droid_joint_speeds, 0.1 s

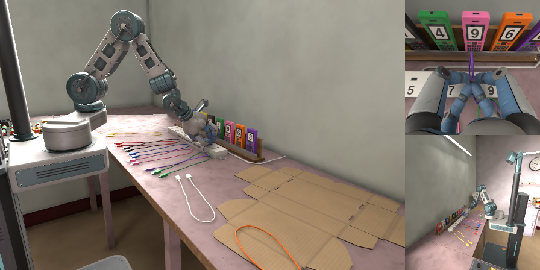R joints -51 89 31 127 -23 -13 100, 596 -35 54, 66 -2 -75, -53 -71 -46, 8, tips 0 -20 154, 18 0 154, 0 8 151, -8 0 151. Torso joints 579. Base. Camera -40 -921 416, 54 79 -30, 83 -56 1

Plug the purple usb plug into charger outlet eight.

[0.02, -0.06, -0.09, -0.04, 0.05, 0.13, 0.05, 1.00, 0.000, 0.000, 0.000, 0.000, 0.000, 0.000, 0.000, 0.000, 0.000, 0.000, 0.000, 0.000, 0.001, 0.000, 0.000, 0.00]
